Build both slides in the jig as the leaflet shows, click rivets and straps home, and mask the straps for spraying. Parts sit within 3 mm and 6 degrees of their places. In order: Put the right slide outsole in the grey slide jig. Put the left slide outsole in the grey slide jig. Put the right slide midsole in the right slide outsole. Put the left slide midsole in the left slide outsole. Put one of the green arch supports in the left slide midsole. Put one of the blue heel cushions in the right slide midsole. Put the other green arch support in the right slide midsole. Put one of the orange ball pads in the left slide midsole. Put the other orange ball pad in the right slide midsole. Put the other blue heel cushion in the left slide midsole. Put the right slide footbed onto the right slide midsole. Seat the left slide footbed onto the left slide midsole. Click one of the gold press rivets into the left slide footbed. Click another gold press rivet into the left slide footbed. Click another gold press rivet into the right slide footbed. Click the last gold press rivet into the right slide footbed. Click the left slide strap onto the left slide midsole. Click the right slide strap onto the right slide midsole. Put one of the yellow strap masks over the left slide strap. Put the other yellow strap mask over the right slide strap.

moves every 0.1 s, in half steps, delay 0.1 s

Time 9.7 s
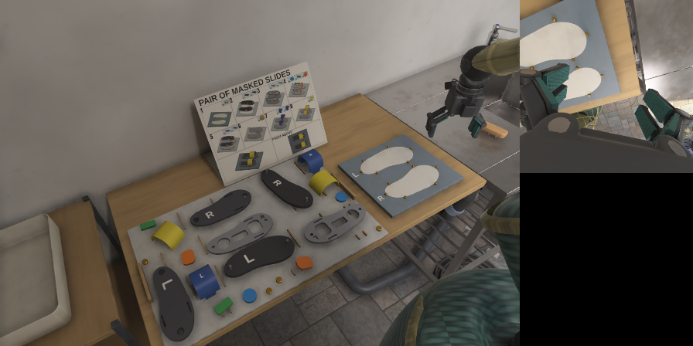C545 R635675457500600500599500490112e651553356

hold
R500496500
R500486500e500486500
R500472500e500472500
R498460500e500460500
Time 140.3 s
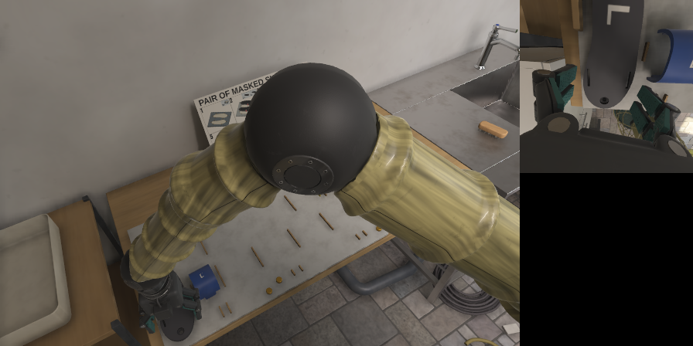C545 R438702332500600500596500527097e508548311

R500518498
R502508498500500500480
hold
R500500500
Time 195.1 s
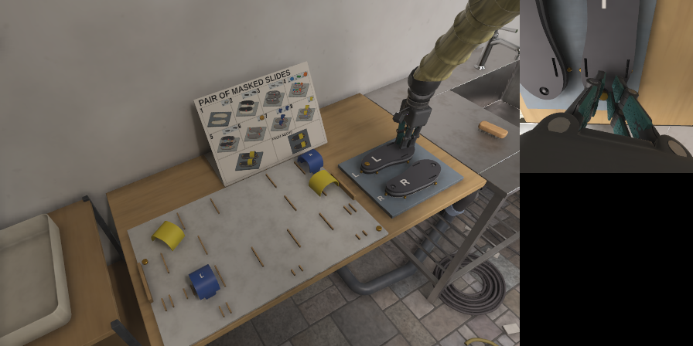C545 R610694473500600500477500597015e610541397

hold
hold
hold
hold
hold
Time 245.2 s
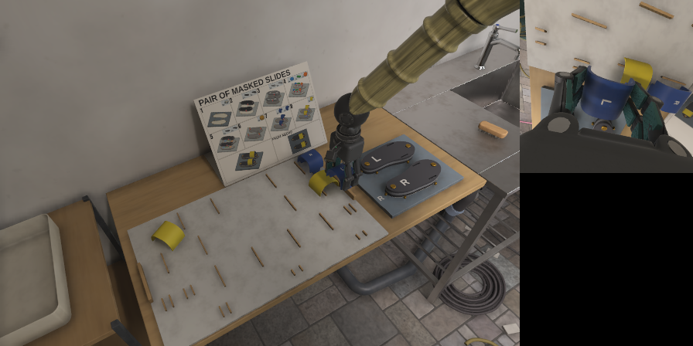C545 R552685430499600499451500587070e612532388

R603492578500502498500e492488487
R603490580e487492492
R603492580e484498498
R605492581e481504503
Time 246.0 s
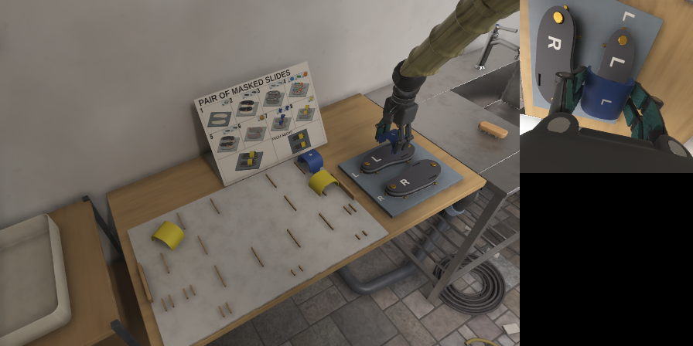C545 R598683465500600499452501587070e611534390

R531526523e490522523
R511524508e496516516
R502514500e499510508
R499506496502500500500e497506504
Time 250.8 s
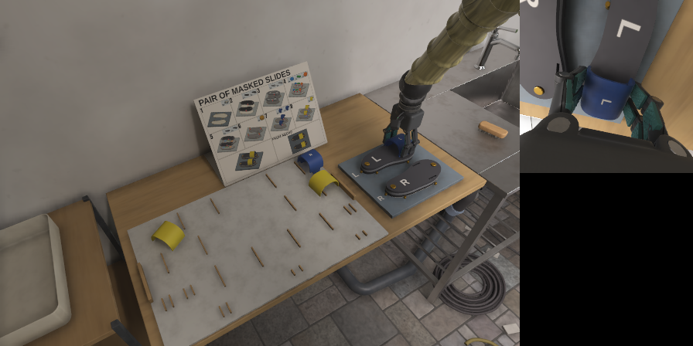C545 R604695469501600500452501588070e608541396

R498508498
R498510498
R500512500
R500516500
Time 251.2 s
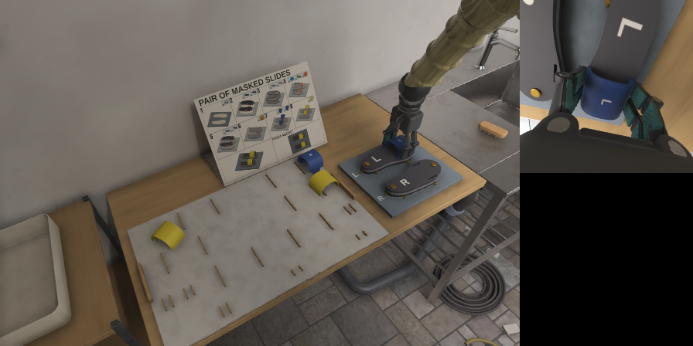C545 R604696469501600500452500588070e608542397

R500520500
hold
hold
R500510498
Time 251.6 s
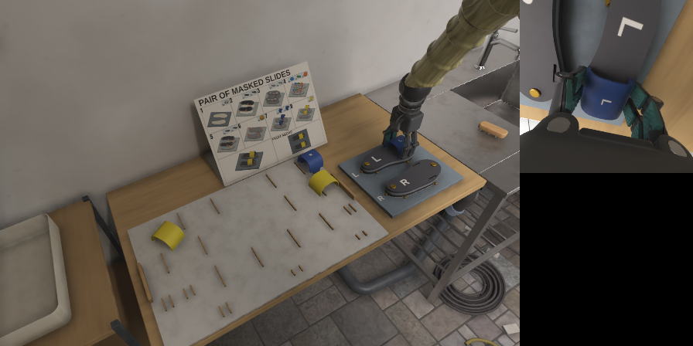C545 R604696469501600500452500588070e608542398

R500504498500500498511
R500502498
hold
hold
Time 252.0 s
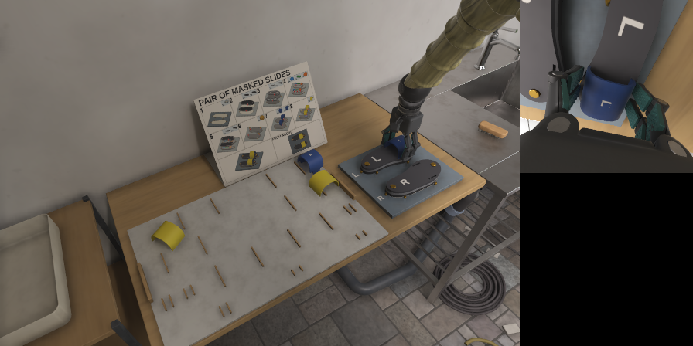C545 R604697469502600500452501588081e608542397

R501490496
R498470498
R496446497
R488428496
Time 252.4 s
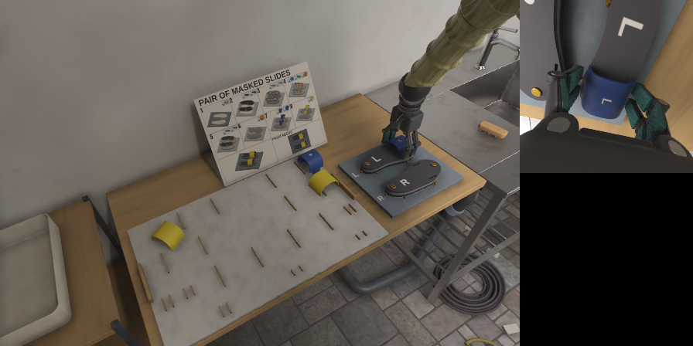C545 R604695469502600500452501588081e607541396

R475424492500500500504
R439438491e464470468
R403458489500498500500e442484479
R377482487498496502500e431498489
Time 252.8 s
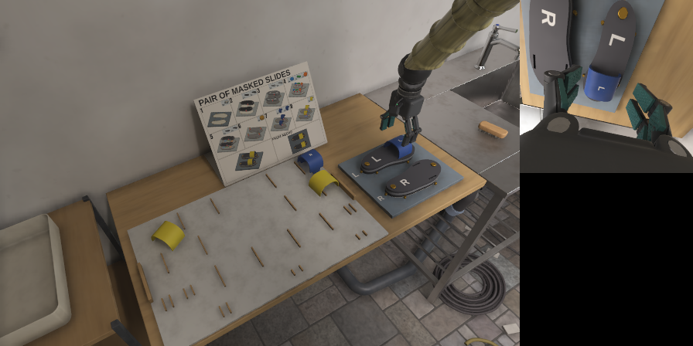C545 R598680469501600501452500588085e604532387

R367500486498494502500e430510497
R368508488500494502500e429514499
R368510490500494502500e428516495
R362508487500494502500e428518495
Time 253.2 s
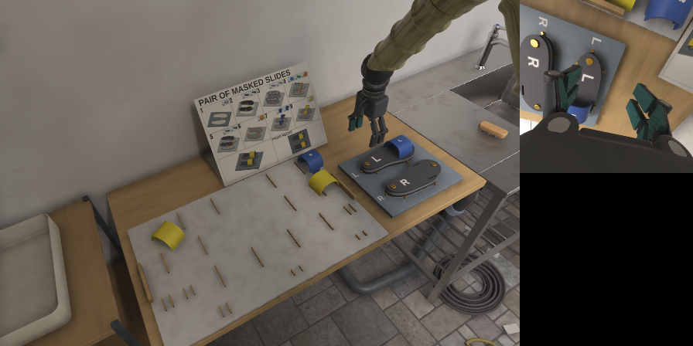C545 R570679466501600500449501586085e588533385

R365506483499496504500e430520493
R375506485501496504500e434520494
R393512488
R426524493500498502500
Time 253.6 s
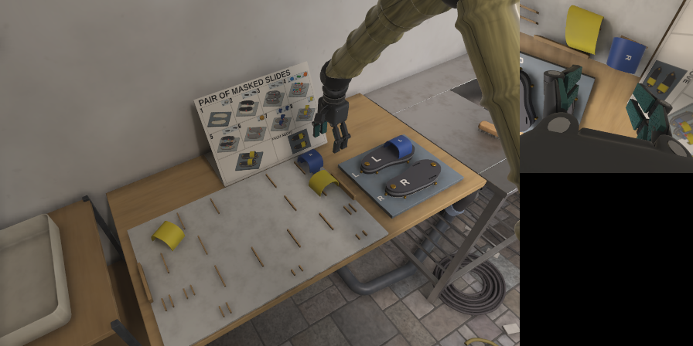C545 R541681463500600500446500584085e571537384

R456534497
R482528499
R496518499
R500510498
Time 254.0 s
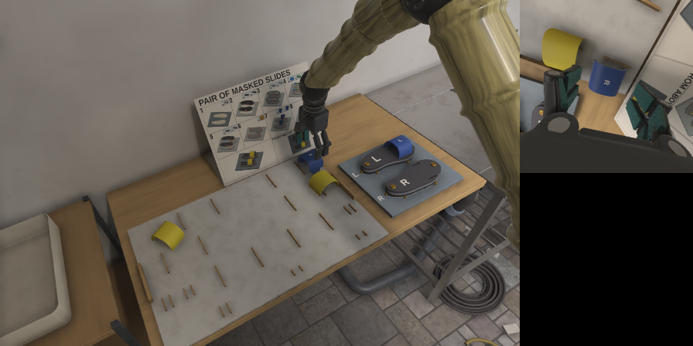C545 R530687462500600499445501584085e564542385

R500508498
R500506500
R502504500
hold
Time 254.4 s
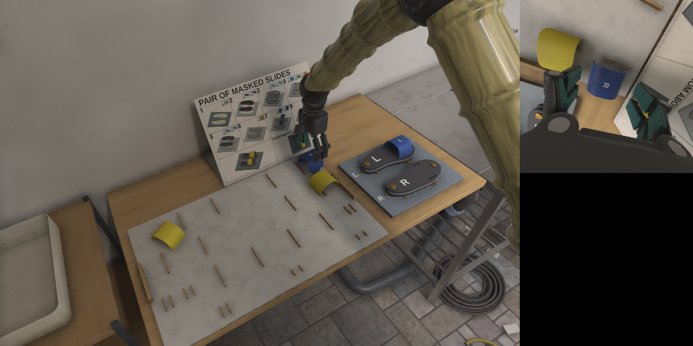C545 R530689462499600500445500583085e564543386

hold
hold
R500516498500500498500
R498532498
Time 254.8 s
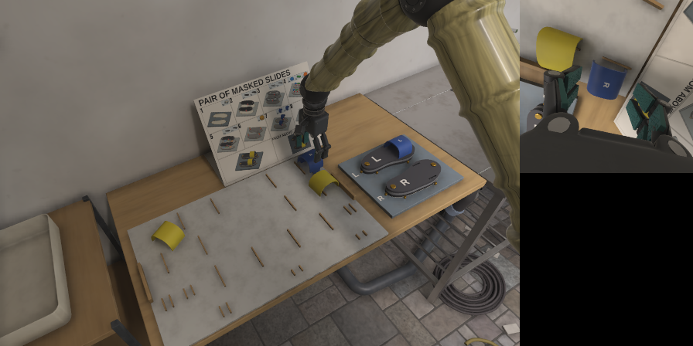C545 R530689462499600500445500583085e564543387

R498544498
R500544500
R500538498502500500500
R498526498502500500476
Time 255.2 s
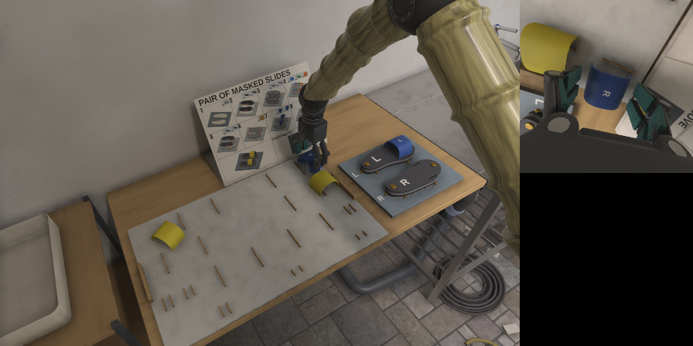C545 R530698462500600500445501583085e562549390

R501514496
hold
hold
R500498500
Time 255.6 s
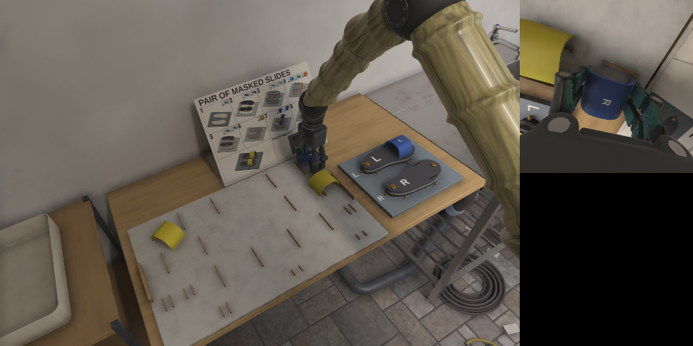C545 R530702462500600500445500583070e561551391

R502496500
R504490501e495496493
R504470501e500484486
R505450497
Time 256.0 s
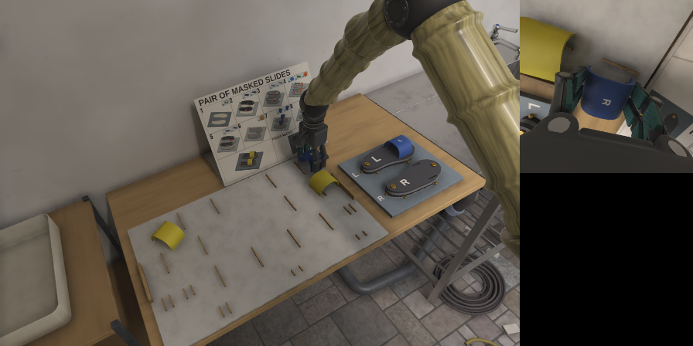C545 R531699463500600500445500583070e561549390

R526436492
R552436488
R588450481498502500500
R615468475498504500500
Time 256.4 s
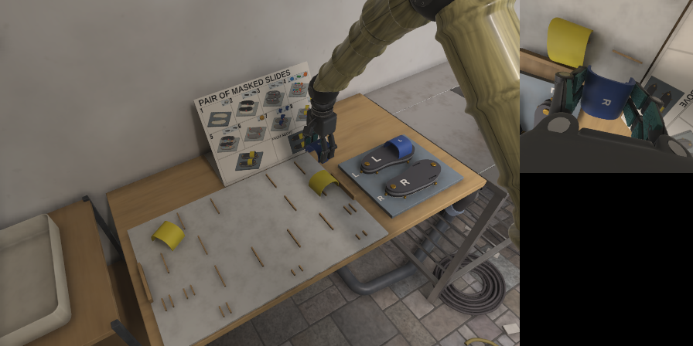C545 R539688461500600501445499584070e567541386

R626482473500504500500e571458487
R628488471500504498500
R628490471498504498500
R630490471498504498500
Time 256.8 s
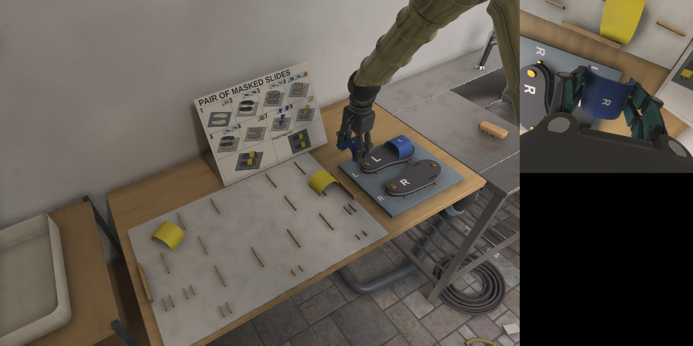C545 R565684455499600501448499585070e584532383

R631492474500504498500
R630492473500504498500e571478485
R628490471498504498500e567480484
R626492471498504498500e543482482
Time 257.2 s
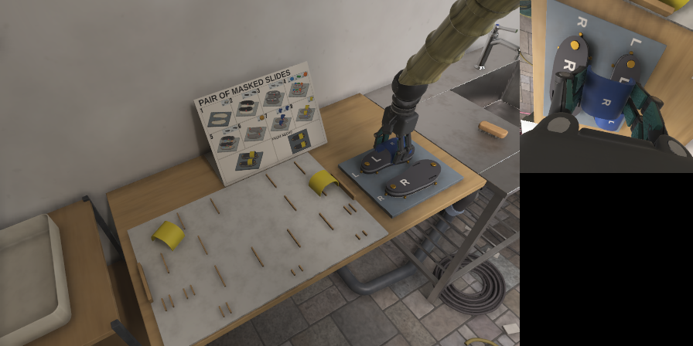C545 R594682449499600500450499587070e602526380

R611500476e508492489
R592510482500502498500e492500499
R560524489e494510515
R533534493e502518525
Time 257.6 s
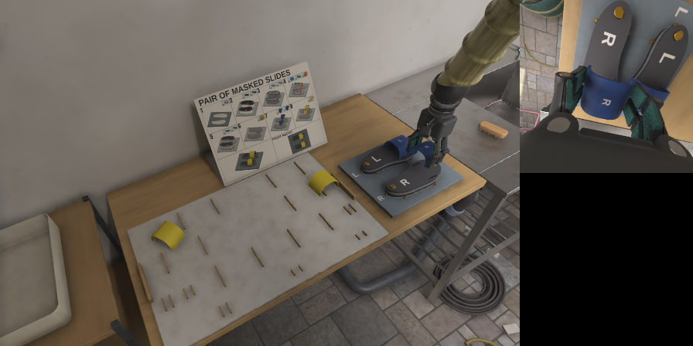C545 R616683444500600500452500588070e608524378

R513530496e503516521
R502518498e500512512
R498508498
R498506498
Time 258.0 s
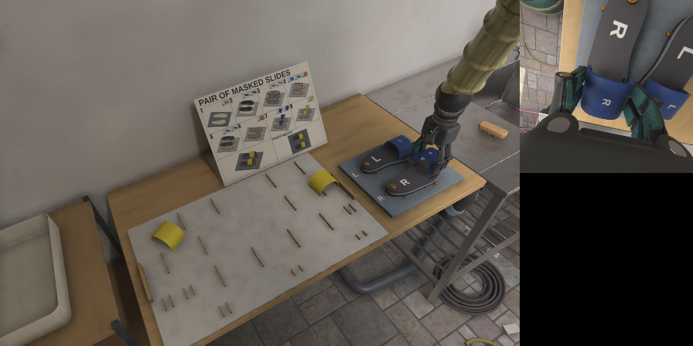C545 R618689444500600500452500588070e609527382

R500504498
R500504500
R500502500
hold
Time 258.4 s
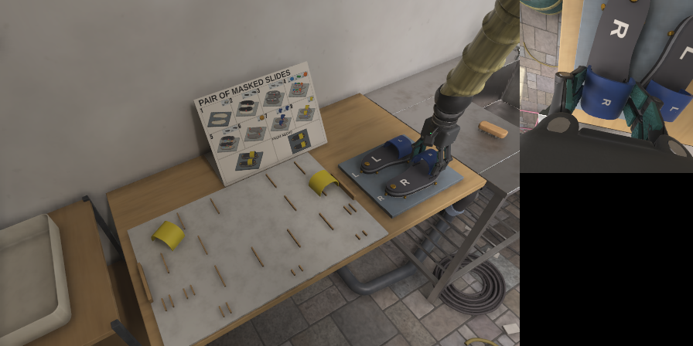C545 R618690444500600500452500588070e609528383

R498500498
hold
hold
hold
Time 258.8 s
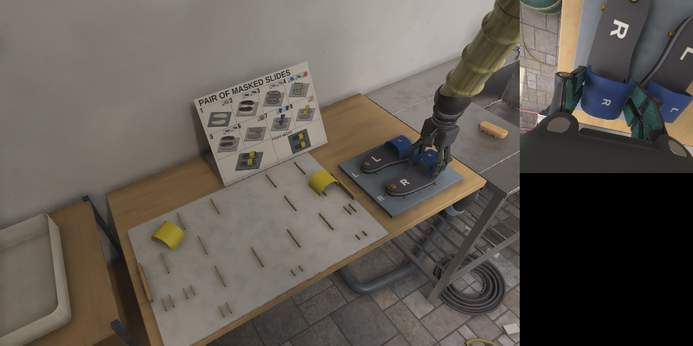C545 R618690444500600500452500588070e609528384

hold
R500504498
R500512498500502498500
R500512498
R500508500
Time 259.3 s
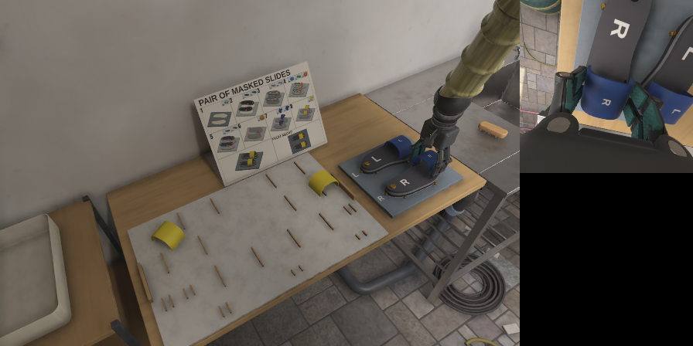C545 R618692444501600500453500588070e608529385

R500504498
R500502498
R500504498
R500506498
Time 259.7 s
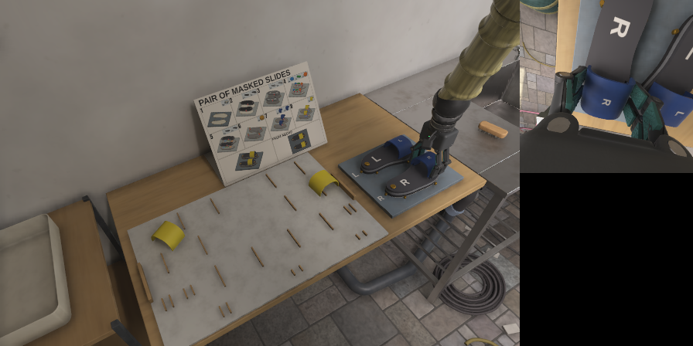C545 R618693444501600500453500588070e609530385

hold
hold
hold
R500500498
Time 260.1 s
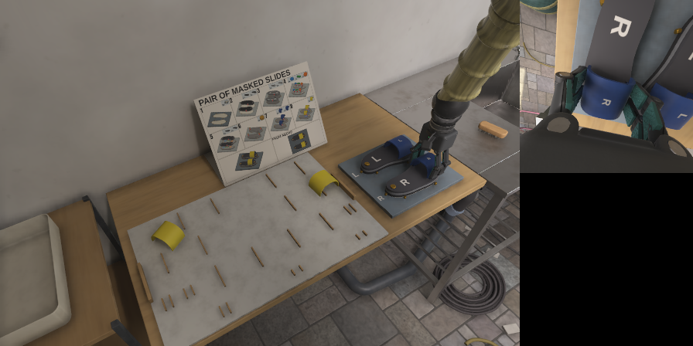C545 R619694444501600500453500588070e609530386

R500506500
R500508500
R498508500
R498510498
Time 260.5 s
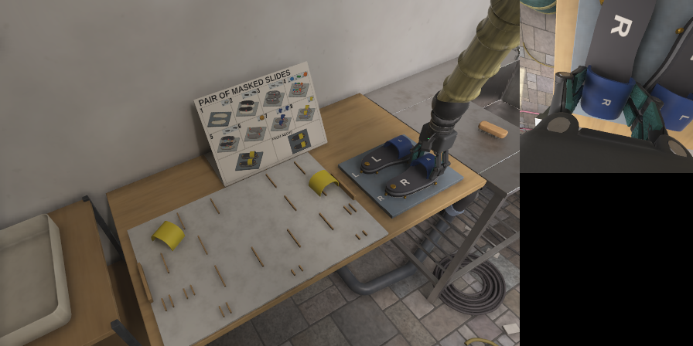C545 R619695444501600500453500588070e609531387

R500514498
R500520498
R500524498
R500530498
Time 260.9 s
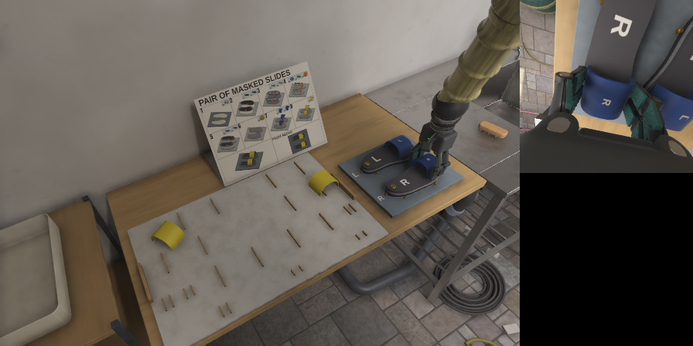C545 R619695444501600500453500588070e609531387

R500532498
hold
R500526498
hold
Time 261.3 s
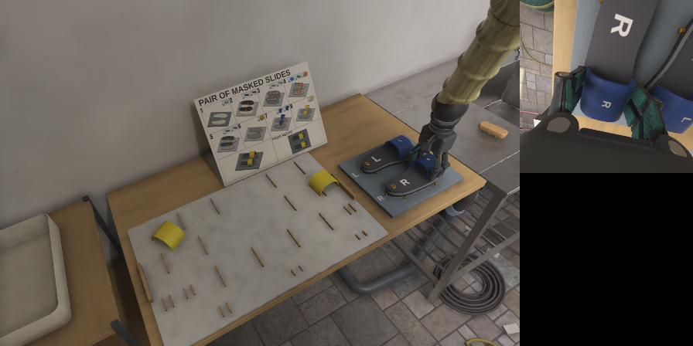C545 R618696444501600501453500588070e609532388

hold
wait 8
R500508498
R500492498
R500476498
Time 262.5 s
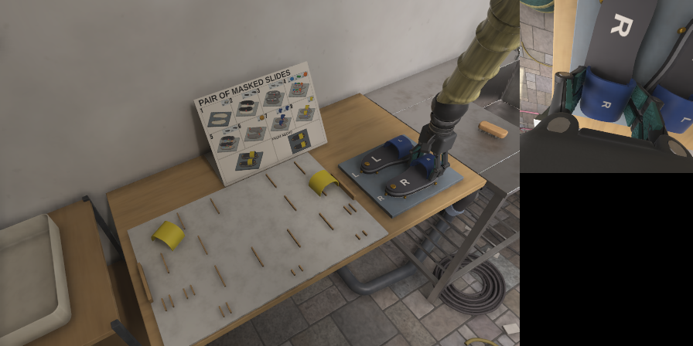C545 R618696444501600501453500588070e609532387

R501466496
R501474494
R499488496
hold
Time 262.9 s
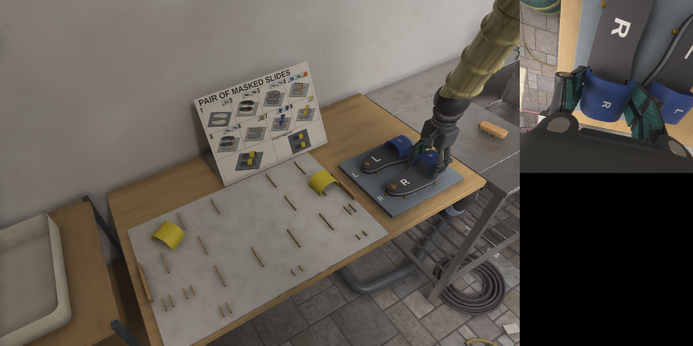C545 R619691444501600500453500588070e609528384

hold
hold
hold
hold
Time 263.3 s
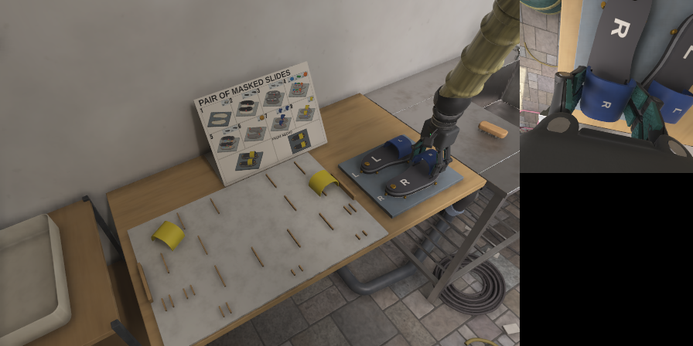C545 R619691444501600500453501588070e609529384

hold
hold
R496478499
R490460502
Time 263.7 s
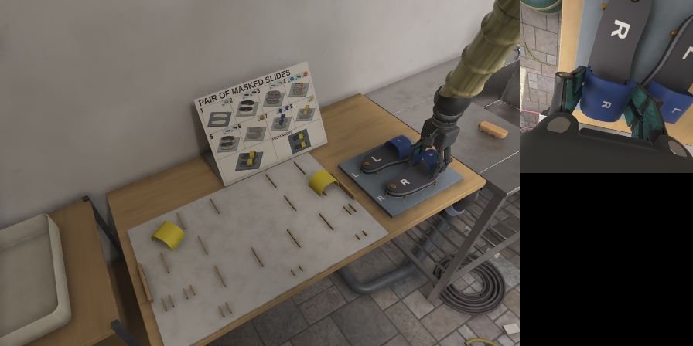C545 R619691444501600500453500588070e609528384

R463458504
R434470508e451492487
R403486515500498500500e432506498
R381502522500496500500e424516509
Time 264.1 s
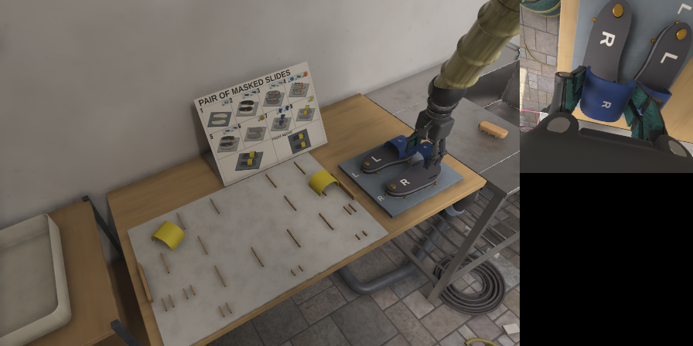C545 R611683445501600500453500588070e603525379

R374512529500496500500e422522510
R374514529500496502500e424524509
R373510525502496502500
R371508523502496502500
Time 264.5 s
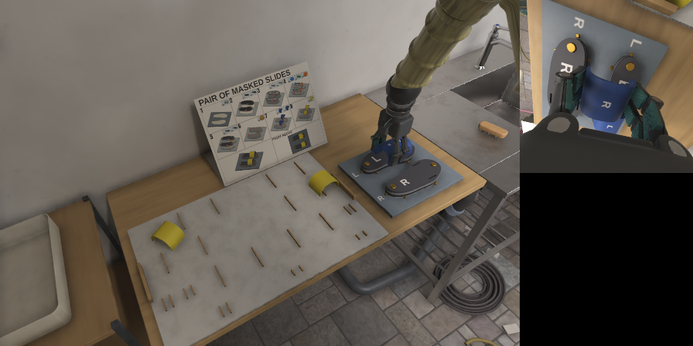C545 R585685451502600500450501587070e585529380

R371510523502496500500
R370510527502496500500e423534502
R370512529502496502500e423538500
R375512525502494502500e429542501
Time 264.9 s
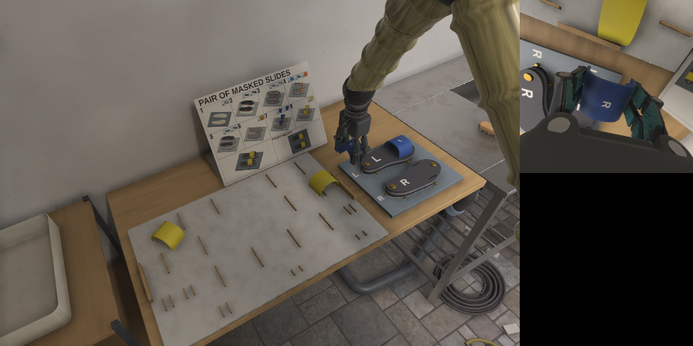C545 R557688456502600500448501585070e567536381

R391522522e440546507
R412532517e452546513
R446542512e467542519
R477544507
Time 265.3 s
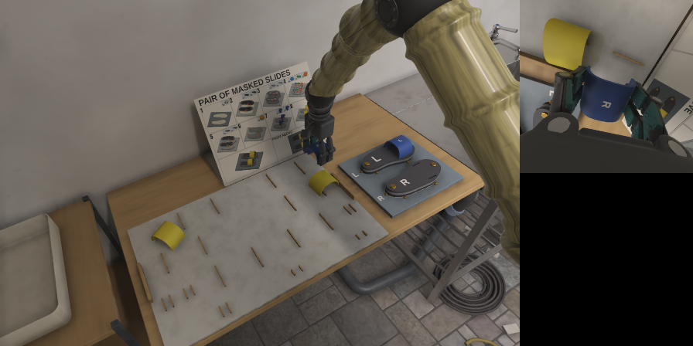C545 R534693461502600501446501584070e553546382

R495536503
R500520500
R500514498
R500510498
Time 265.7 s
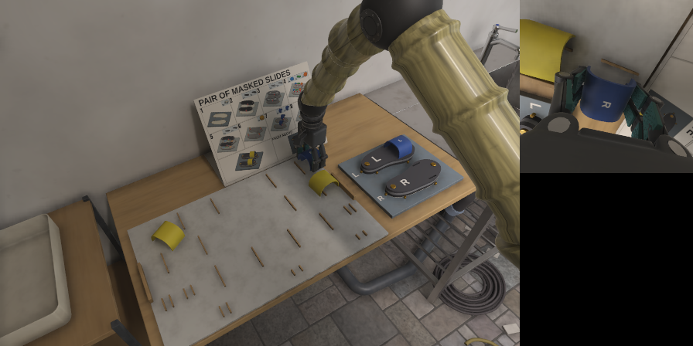C545 R530701462501600501445500584070e550552386

R502508500
R502504500
R500502500
R500504498
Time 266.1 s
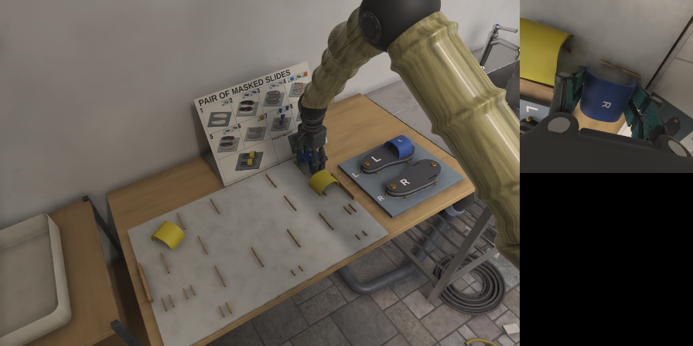C545 R530703462501600501445500584070e550552386

hold
hold
R500500500
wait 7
R500498498500500500510
R500498498500500500509
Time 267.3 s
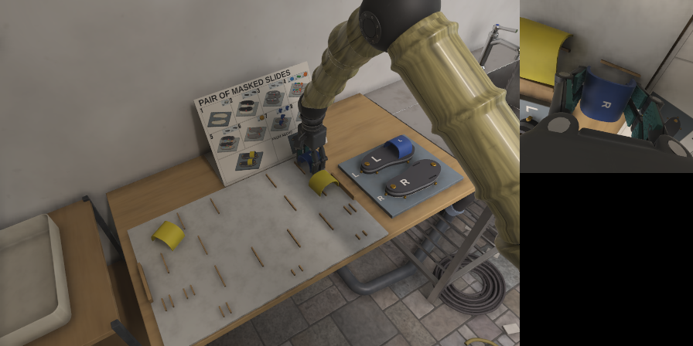C545 R530703462501600501445500584070e550553386

hold
hold
R500496500
R500480500
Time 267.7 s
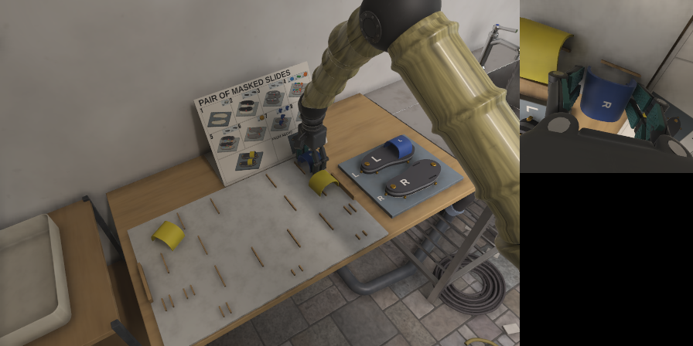C545 R530703462501600501445500584079e551552386

R500458498500500500506
R499438496
R499430496498500502500
R500444498
